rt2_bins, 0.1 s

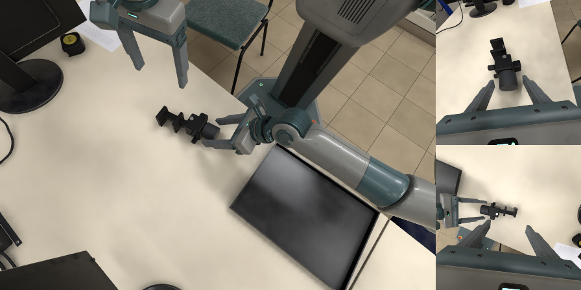R 594 -177 253, 1 -1 -100, 32 -95 2, 100. L 549 -51 42, 24 -66 -71, -96 -25 -10, 80. Camera 750 116 633, -28 -20 -94, -67 74 4

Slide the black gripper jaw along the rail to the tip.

0 128 128 128 128 128 128 56 129 126 126 128 128 128 97
